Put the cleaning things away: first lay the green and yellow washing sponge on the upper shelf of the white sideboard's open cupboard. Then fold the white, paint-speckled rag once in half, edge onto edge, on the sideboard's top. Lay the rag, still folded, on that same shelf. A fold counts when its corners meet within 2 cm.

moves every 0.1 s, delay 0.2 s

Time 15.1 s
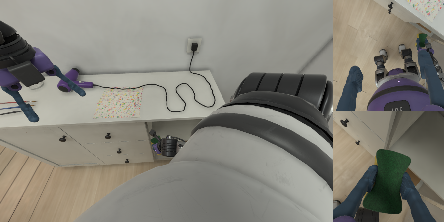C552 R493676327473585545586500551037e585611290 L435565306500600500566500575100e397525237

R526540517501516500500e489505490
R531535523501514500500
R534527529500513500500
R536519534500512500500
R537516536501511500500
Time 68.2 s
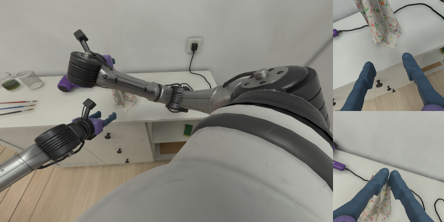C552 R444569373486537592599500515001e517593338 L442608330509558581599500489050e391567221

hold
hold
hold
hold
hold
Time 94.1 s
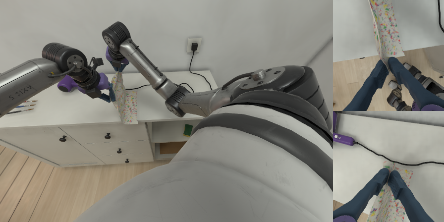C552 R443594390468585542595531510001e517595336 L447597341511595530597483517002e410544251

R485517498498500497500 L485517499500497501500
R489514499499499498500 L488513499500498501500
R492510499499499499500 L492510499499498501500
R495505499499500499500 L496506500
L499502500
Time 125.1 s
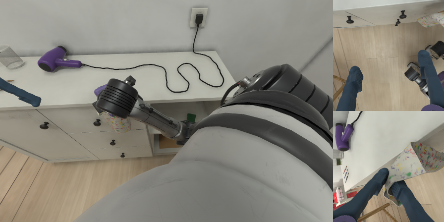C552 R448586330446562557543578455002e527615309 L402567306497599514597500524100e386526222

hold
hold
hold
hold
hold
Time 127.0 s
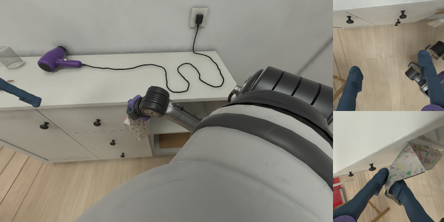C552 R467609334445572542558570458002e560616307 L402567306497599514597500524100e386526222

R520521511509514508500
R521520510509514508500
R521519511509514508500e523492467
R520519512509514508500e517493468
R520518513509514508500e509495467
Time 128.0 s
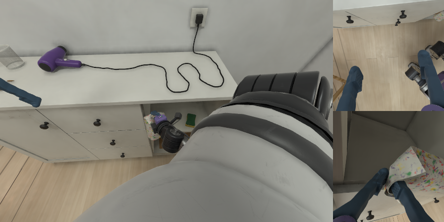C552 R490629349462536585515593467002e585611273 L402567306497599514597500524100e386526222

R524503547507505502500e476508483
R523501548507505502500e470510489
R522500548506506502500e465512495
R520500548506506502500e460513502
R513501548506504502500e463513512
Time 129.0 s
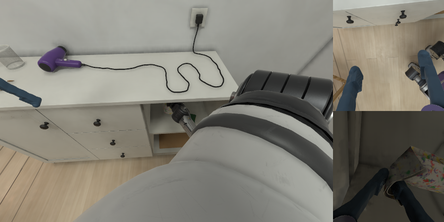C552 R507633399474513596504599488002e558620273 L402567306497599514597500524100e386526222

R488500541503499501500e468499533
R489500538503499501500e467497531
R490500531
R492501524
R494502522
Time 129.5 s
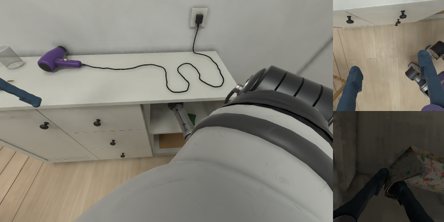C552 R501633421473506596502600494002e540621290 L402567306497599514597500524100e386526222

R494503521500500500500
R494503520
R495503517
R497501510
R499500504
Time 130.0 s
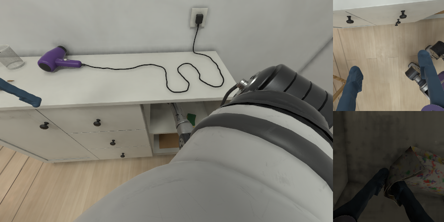C552 R498635433473506596502600495002e530618301 L402567306497599514597500524100e386526222

hold
R500500500
hold
hold
hold
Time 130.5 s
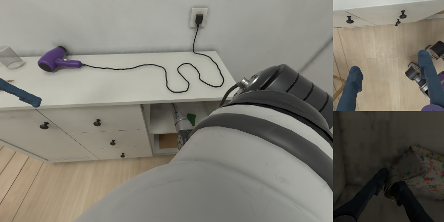C552 R497635434473506596502600494002e528616304 L402567306497599514597500524100e386526222

hold
hold
hold
hold
hold
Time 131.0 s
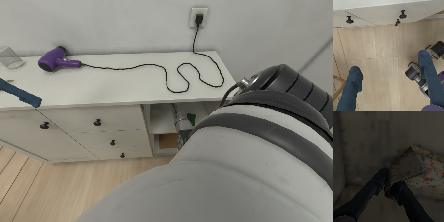C552 R497635434473506596502600494002e528616304 L402567306497599514597500524100e386526222

hold
hold
hold
hold
hold
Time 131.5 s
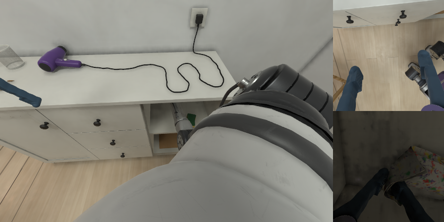C552 R497635434473506596502600494002e528616304 L402567306497599514597500524100e386526222

hold
hold
hold
hold
hold
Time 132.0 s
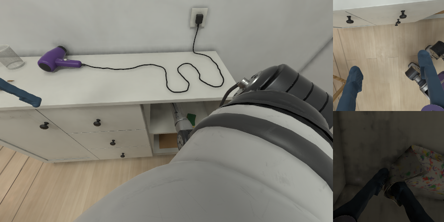C552 R497635434473506596502600494002e528616304 L402567306497599514597500524100e386526222

R503506491499500500500
R505512482498500499500
R506515478497501499500
R506515479497501499500
R506519478495500499500
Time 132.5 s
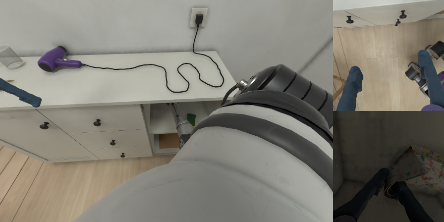C552 R499638429473508596503600492002e530618301 L402567306497599514597500524100e386526222

R507522476494500499500
R507524475494500498500
R506525475494500498500
R507526476493500498500
R508526475492500498500e525502487
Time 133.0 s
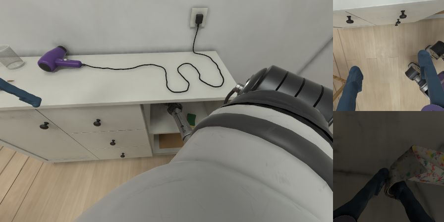C552 R503651415474520595505598481002e539621288 L402567306497599514597500524100e386526222

R507527474492500498500e527501489
R507529474491500498500e524500490
R507530474491500497500e522499491
R508530474491499497500e520498492
R508529474490500498500e518498492
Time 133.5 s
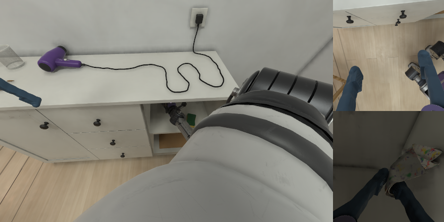C552 R506665402475534591509594467002e549621283 L402567306497599514597500524100e386526222

R507529473490500498500e516498493
R506528474491500497500e514498494
R507526477492500497500
R506521481494500498500
R505517483496499499500
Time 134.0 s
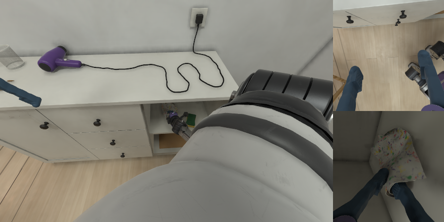C552 R510681388477550583513586452002e558620278 L402567306497599514597500524100e386526222

R504514484496500500500
R504512486497500499500
R502507492
R501502497499500500500
R500500500
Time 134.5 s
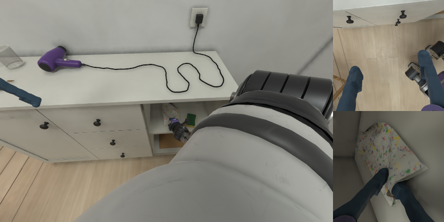C552 R513689379478557580515582446002e560620274 L402567306497599514597500524100e386526222

hold
hold
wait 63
R500498501501500500500
R498490508503500501500
R496480515504500501500
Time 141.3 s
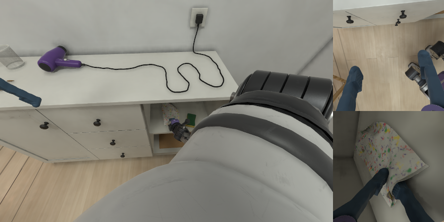C552 R513689379478557579515582445002e560620274 L402567306497599514597500524100e386526222

R495474519506500501500
R494473520507500502500e499501507
R493470524509500503500
R492467527510500503500
R492465528511500503500
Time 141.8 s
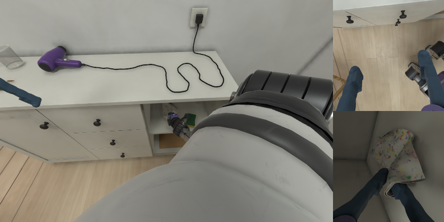C552 R511679387477549584513587453002e560620276 L402567306497599514597500524100e387526222

R492465528511500503500
R492466528511500503500
R492465528512500503500
R492467526511500503500
R493469526510500503500
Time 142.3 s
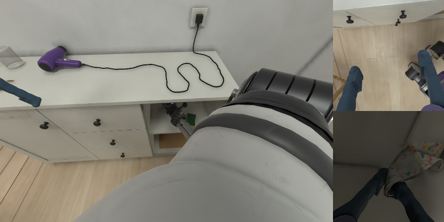C552 R506660402474530592508595471002e550621280 L402567306497599514597500524100e386526222

R494473525508500502500
R494475523507500502500
R494475523507500502500
R493476523506501502500
R493477523506501501500e477494517
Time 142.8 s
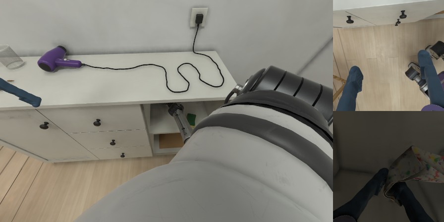C552 R502644416473512596503599488002e537621287 L402567306497599514597500524100e386526222

R494478522506500501500e478493518
R495483519505500501500
R495488516503500501500
R495491515502500501500
R497493515502500501500
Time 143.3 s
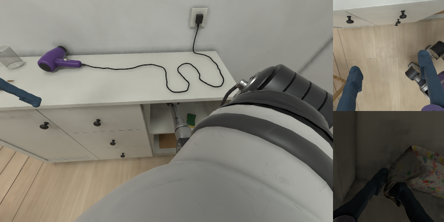C552 R499632428474501596501600500002e526618297 L402567306497599514597500524100e386526222

R498496509
hold
hold
hold
hold
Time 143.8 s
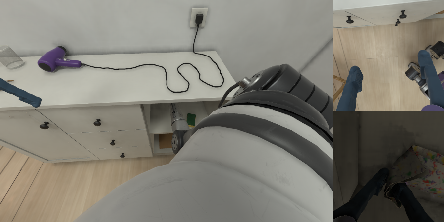C552 R497629434473498596500600502002e523616303 L402567306497599514597500524100e386526222

hold
hold
hold
hold
hold
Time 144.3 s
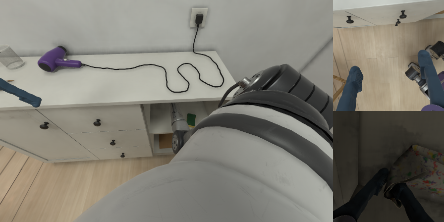C552 R497629434473498596500600502002e523616303 L402567306497599514597500524100e386526222

hold
hold
hold
hold
hold
hold
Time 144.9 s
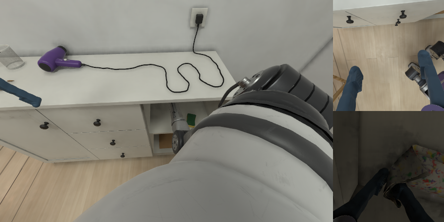C552 R497629434473498596500600502002e523616303 L402567306497599514597500524100e386526222

hold
hold
hold
hold
hold
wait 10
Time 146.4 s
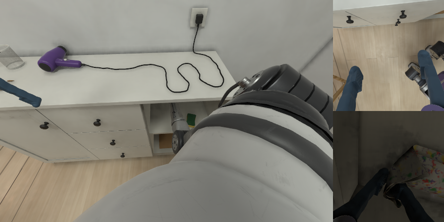C552 R497629434473498596500600502002e523616303 L402567306497599514597500524100e386526222

hold
hold
hold
hold
hold
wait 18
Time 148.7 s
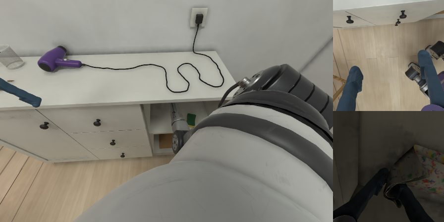C552 R497629434473498596500600502002e523616303 L402567306497599514597500524100e386526222

hold
hold
hold
hold
hold
hold
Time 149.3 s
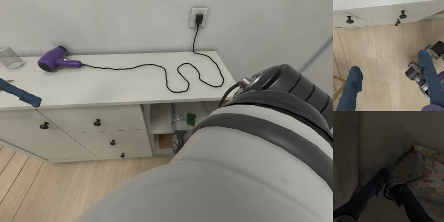C552 R497629434473498596500600502002e523616303 L402567306497599514597500524100e386526222

hold
hold
hold
hold
hold
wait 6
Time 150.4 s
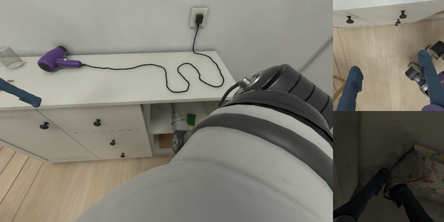C552 R497629434473498596500600502002e523616303 L402567306497599514597500524100e386526222

hold
hold
hold
hold
hold
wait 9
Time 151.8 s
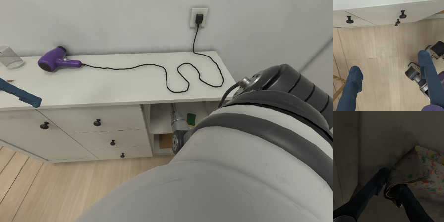C552 R497629434473498596500600502002e523616303 L402567306497599514597500524100e386526222

hold
hold
hold
hold
hold
hold
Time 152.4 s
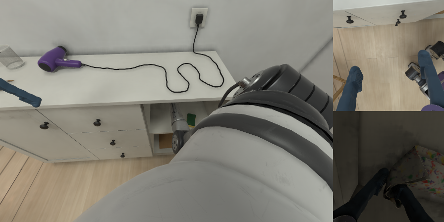C552 R497629434473498596500600502002e523616303 L402567306497599514597500524100e386526222

hold
hold
hold
hold
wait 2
R500508500502498500500
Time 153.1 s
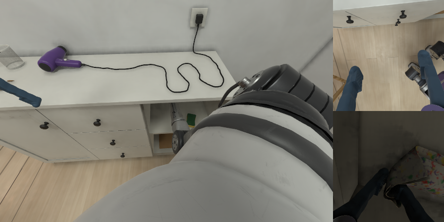C552 R497629434473498596500600502002e523616303 L402567306497599514597500524100e386526222

R500515499503495501500
R500517499504494502500
R501516498505494502500
R501514496504494502500
R503512493503494501500
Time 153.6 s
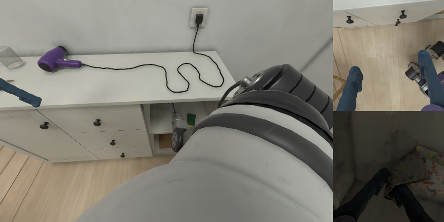C552 R498634434468494594498600506002e523615305 L402567306497599514597500524100e386526222

R504510485502494500500
R505506479500495500500
R507504476500495500500
R507504475500494500500e513508479
R506505475499494500500e513507478
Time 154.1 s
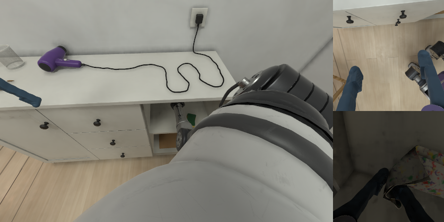C552 R499640427458489590495599510002e528617303 L402567306497599514597500524100e386526222

R507506475498496499500
R508508475495497497500
R507511473491498495500
R507512473490499494500
R508514474490500494500
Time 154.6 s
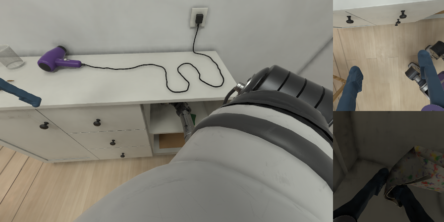C552 R503643413450494587497600505002e537621290 L402567306497599513597500524100e387526222

R508517474490503494500e535498479
R507521474490506495500e535496482
R507523475490507495500e534494488
R507524475490506495500e529494491
R506525477491506496500e517496491
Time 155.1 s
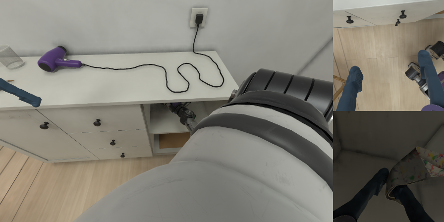C552 R507652399455516588507599485002e556620277 L402567306497599514597500524100e386526222

R506528479491506496500e505498490
R506529479490506496500e499499489
R506528479490505496500e498499490
R505527480491504497500e498499492
R505527482492504497500e498500494
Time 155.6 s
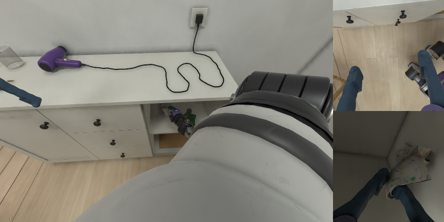C552 R511666386467536587512593466002e564619271 L402567306497599514597500524100e386526222

R504526483493504497500e497500495
R504524484493503498500e497500495
R504521487494502498500e498500497
R503518489495501498500
R502516490495501499500
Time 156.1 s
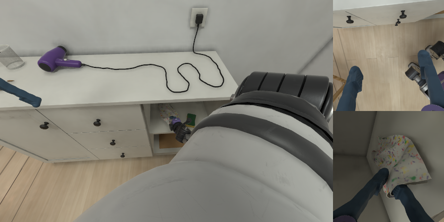C552 R514682375476551583514586451002e562618267 L402567306497599514597500524100e386526222

R503514491495501499500
R502509495
hold
R500500500499500500500
hold
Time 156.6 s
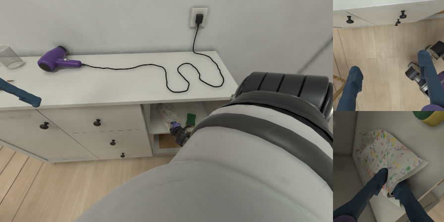C552 R515689371478557579515582445002e562618267 L402567306497599514597500524100e386526222

hold
hold
hold
hold
hold
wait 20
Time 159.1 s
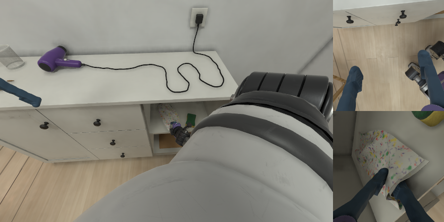C552 R515689371478558579515581444002e563618267 L402567306497599514597500524100e386526222

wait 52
R498489507503499501500
R496478513506498501500
R495473516507498501500
R495472516507498502500e507499506
R494472518507497503500
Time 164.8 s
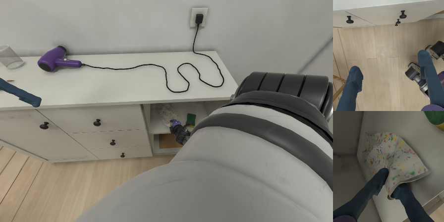C552 R514684374477554581515584448002e564618268 L402567306497599514597500524100e386526222

R495473518507496503500
R495473519507496503500
R495473519507496502500
R494473519508496503500
R494474519508496503500
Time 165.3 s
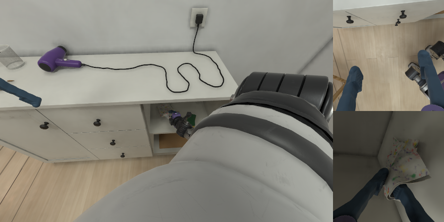C552 R511669384470542585514591460002e568618273 L402567306497599514597500524100e386526222

R494474519507496503500
R495474519507496503500
R496478516506496502500
R496482513505497502500
R498490507
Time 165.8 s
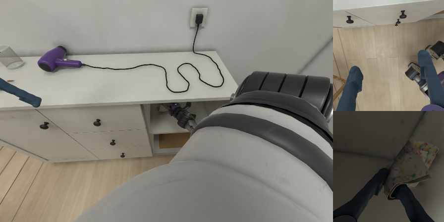C552 R508654394461528588512596474002e569618279 L402567306497599514597500524100e386526222

hold
R500500500
hold
hold
hold
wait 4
